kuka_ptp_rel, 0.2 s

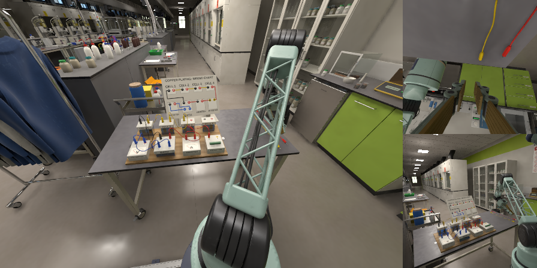R joints 78 54 76 -24 103 -22, 39 -698 126, -55 65 -52, -76 -65 -1, 26. Torso joints 25. Base. Camera 31 141 645, 46 -62 -63, -80 -60 0

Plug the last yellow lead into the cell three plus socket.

PTP_REL {A1 0.33, A2 2.27, A3 -1.42, A4 -1.88, A5 0.18, A6 -0.81}
